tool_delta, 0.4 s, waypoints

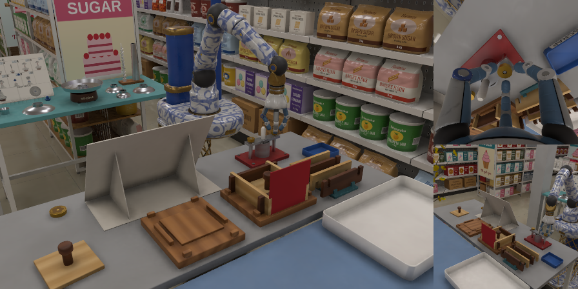R 229 582 1466, 1 100 1, 82 -1 -58, 35, tips 0 -26 146, 22 13 147, -22 13 147. Base. Camera 700, 0 41 91, 100 1 0

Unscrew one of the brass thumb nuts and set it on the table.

R500500500501500611501t500499500i500500500m500500500 B500500500
